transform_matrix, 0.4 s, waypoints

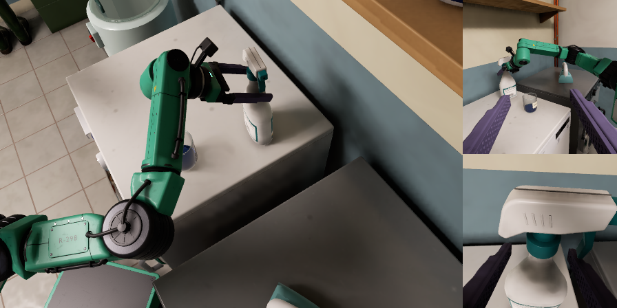R 539 -537 177, 51 -70 -50, -81 -59 0, 76. L 408 73 312, -15 -99 -7, -99 14 4, 80. Camera -2 -684 826, 47 21 -86, 25 -96 -10
right matrix: 0.295 -0.805 0.515 0.539 -0.401 -0.593 -0.698 -0.537 0.867 0.000 -0.498 0.177; gripper: 0.076
left matrix: 0.031 -0.989 -0.147 0.408 -0.076 0.145 -0.987 0.073 0.997 0.042 -0.071 0.312; gripper: 0.080

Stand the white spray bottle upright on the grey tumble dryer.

right matrix: 0.295 -0.805 0.515 0.539 -0.401 -0.593 -0.698 -0.537 0.867 -0.001 -0.498 0.181; gripper: 0.046
left matrix: 0.030 -0.989 -0.147 0.408 -0.075 0.145 -0.987 0.072 0.997 0.040 -0.070 0.312
